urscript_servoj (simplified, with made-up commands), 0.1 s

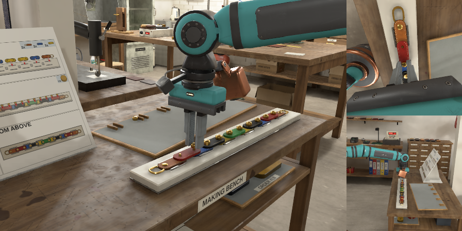R joints -6 9 93 0 79 109, 740 67 51, 0 0 -100, 97 -22 0, 14. Camera 512 704 333, 38 -87 -32, -91 -41 2
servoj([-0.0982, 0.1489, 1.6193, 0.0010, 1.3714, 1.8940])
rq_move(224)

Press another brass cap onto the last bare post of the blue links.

servoj([-0.0977, 0.1505, 1.6306, 0.0009, 1.3581, 1.8935])
rq_move(255)
